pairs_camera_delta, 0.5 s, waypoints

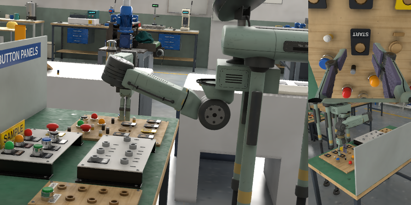R -122 55 2086, -6 98 21, -11 20 -97, 54. Base. Camera 532, 6 -98 -20

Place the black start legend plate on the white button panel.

position x=-2 y=+22 z=+4 | base forward=+0 left=+0 turn_left=+0.0
